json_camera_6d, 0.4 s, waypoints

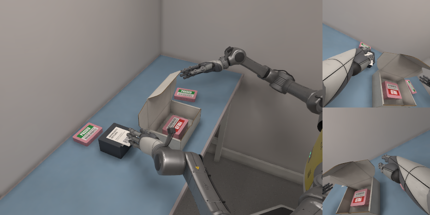R 180 -132 1329, -50 78 -37, -79 -24 57, 40, tips 30 103 103, 29 155 105, 5 163 113, -19 155 107. L -12 98 1032, 33 -21 92, 94 6 -32, 39, tips 30 -105 101, 29 -155 105, 5 -166 111, -19 -156 105. Base. Camera 884, 0 -79 -61
{"right": {"position": [0.180, -0.132, 1.329], "rotation": [-0.353, -0.573, -0.739, -0.788, -0.244, 0.566], "gripper": 0.040, "thumb": [0.030, 0.103, 0.103], "index": [0.029, 0.155, 0.105], "middle": [0.005, 0.163, 0.113], "ring": [-0.019, 0.155, 0.107]}, "left": {"position": [-0.012, 0.098, 1.032], "rotation": [-0.013, -0.976, -0.219, 0.944, 0.060, -0.323], "gripper": 0.039, "thumb": [0.030, -0.105, 0.101], "index": [0.029, -0.155, 0.105], "middle": [0.005, -0.166, 0.111], "ring": [-0.019, -0.156, 0.105]}, "base": [0.000, 0.000, 0.000]}

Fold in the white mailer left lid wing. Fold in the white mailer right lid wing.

{"right": {"position": [0.143, -0.131, 1.332], "rotation": [-0.327, -0.600, -0.730, -0.769, -0.280, 0.574], "gripper": 0.040, "thumb": [0.031, 0.105, 0.101], "index": [0.029, 0.155, 0.104], "middle": [0.005, 0.165, 0.111], "ring": [-0.019, 0.156, 0.106]}, "left": {"position": [-0.035, 0.082, 1.057], "rotation": [-0.021, -0.965, -0.261, 0.959, 0.055, -0.278], "gripper": 0.039, "thumb": [0.031, -0.104, 0.101], "index": [0.028, -0.155, 0.104], "middle": [0.005, -0.166, 0.111], "ring": [-0.020, -0.156, 0.105]}, "base": [0.000, 0.000, 0.000]}
